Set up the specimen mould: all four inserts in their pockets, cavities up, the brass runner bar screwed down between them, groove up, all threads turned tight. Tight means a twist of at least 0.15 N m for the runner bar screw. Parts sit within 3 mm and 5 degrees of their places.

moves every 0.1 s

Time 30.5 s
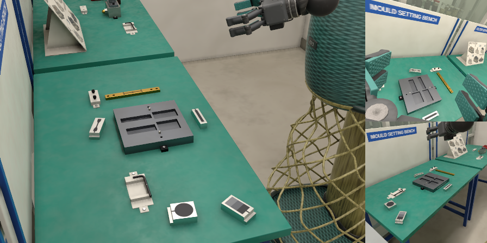C534 R531603524409532525526500596112e568510602

R500500500500500500460
R500502498500498500500
R500505495500495499500
R500512491500490499500
R500519486499484498500
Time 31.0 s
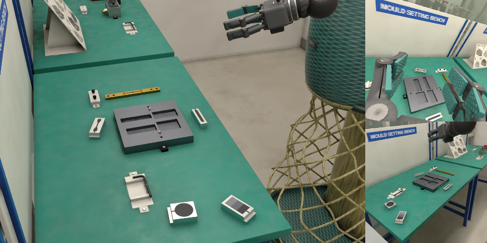C534 R531606520407533515515500599072e566511602

R500526479499477497500
R499532474500471496500
R500536472500468496500
R501538471500467496500
R501538470501467496500
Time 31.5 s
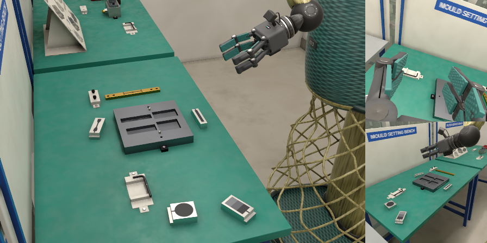C534 R530625505415539465462500592072e553518607

R501538471502466496500
R502538471502466496500e459531520
R502538472502466496500e458536521
R503537471502466496500e456542522
R502537471502466497500e456547521
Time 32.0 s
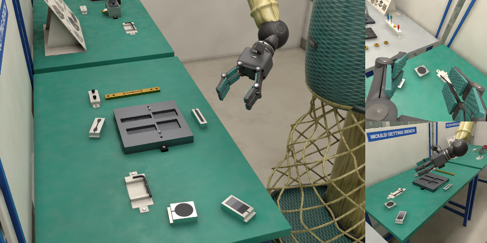C534 R531645489453546425415500553072e531536615

R501538472503466498500
R502538473503466498500
R502537473503466498500
R501537473503466499500
R501538474503466500500
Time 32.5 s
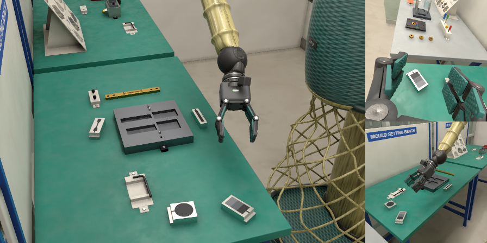C534 R532666474506552415400500493072e512565620

R501538474503467500500
R500537473503467500500
R500537474503467501500
R501537476503471502500e498559465
R502534478502475502500e504550462
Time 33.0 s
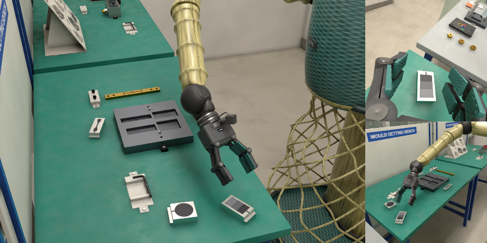C534 R533687460550558436421500438072e505600608

R503529483501482501500e507537466
R504523488501489501500e506526476
R503516493501494501500e505516485
R502509496
R502506499500500500500
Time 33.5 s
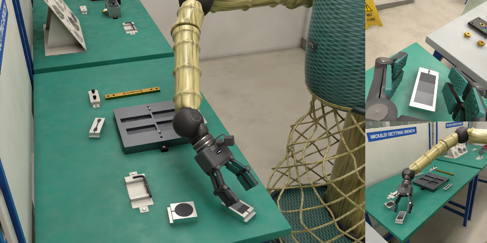C534 R534696455560559446433500426072e508614596

hold
hold
hold
hold
R499501498
R498504495
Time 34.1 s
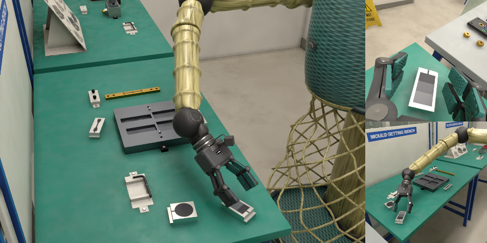C534 R534697455559559446432500426072e508614595

R498509493
R500513493
R501511496500501501500
R502508498
hold
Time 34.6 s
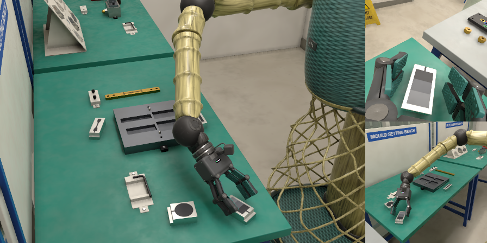C534 R534702452559560445432500427072e509618592

hold
R500500500500500500460
R500500500500500500460
R501500500500500500460
R501500500500500500460
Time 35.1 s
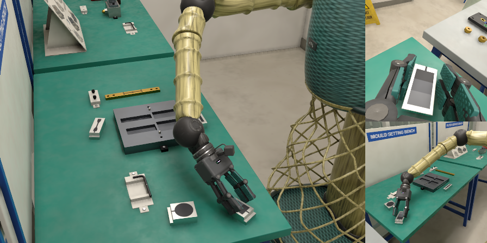C534 R534702452558560445432500427046e509618592

R500500500500500500490
R500500500500500500490
R500500500500500500490
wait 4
R500497500
R500493500
R500484500
R500476502
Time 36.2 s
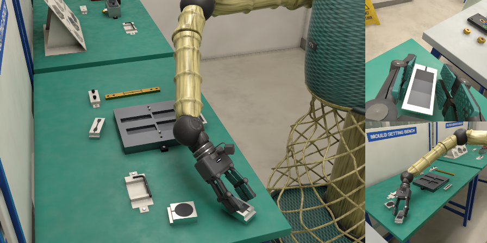C534 R534700452559560445432500427046e509616592

R496471508500503500500
R492473515500508499500e492477523
R487479525500513499500e489477536
R484486534500517499500
R480491543500522499500
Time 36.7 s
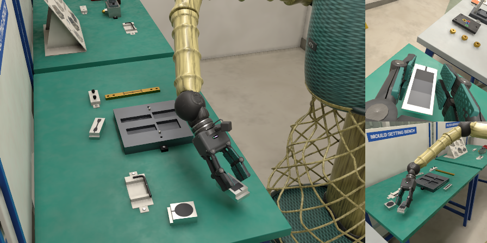C534 R529689462547559435419500441046e505602607

R478495549500525498500
R476497552500526498500
R476498551500526498500
R476498550500527498500
R476498551500527498500
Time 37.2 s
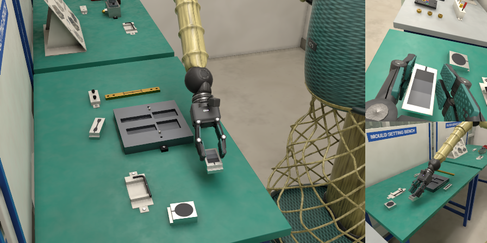C534 R516687489511558419401503489046e503586634

R476498551500526499500e506474532
R476498551500526499500
R477498550500527499500
R476499550500527499500
R476499550499527499500e505492525
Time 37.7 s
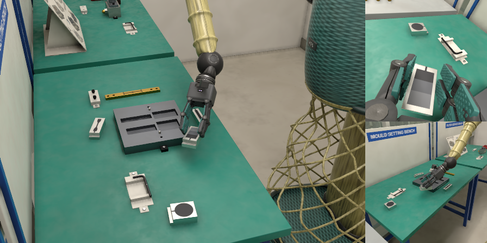C534 R502687518470557423408505539046e506576652

R476498550499527499500e505495523
R476498551499527499500e505496522
R476498550499527500500e504498519
R476499550499527500500e503501518
R476499549499527500500e502503517
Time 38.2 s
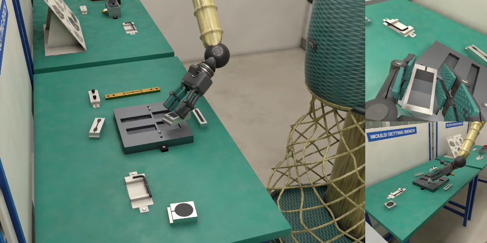C534 R489687547437556446439507579046e508574665

R479501544499524500500e501506513
R483505537499520500500e500508509
R487507526499515501500
R491508517500510501500
R496507507500505500500
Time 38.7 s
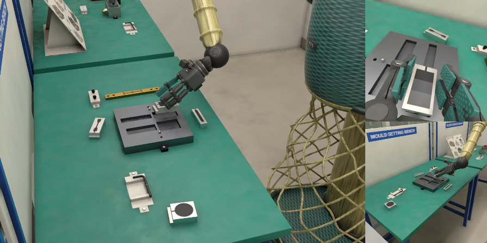C534 R480690566422555470469508595046e508578670

R499504500
R500501498
R501500499
hold
hold
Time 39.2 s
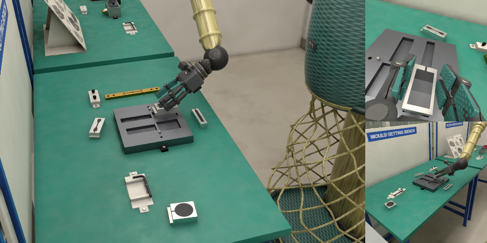C534 R480692566422555471470509595046e507580670

hold
hold
hold
R501497499
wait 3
R500501500500501501500
R500504500500501502500
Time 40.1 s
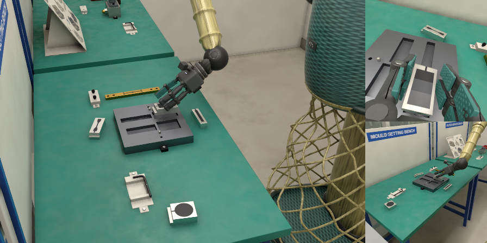C534 R480692566422555471471509595046e507580669

R500506500
R501505501
R502501502
R502499503
R502500501502500500500
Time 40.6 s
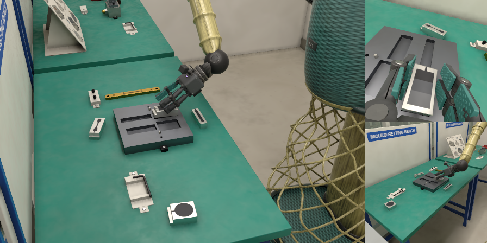C534 R480695566421554471471508595046e506583669

R501502498505500499500
R500502497507500499500
R500502498506500499500
R501503499
R501504499
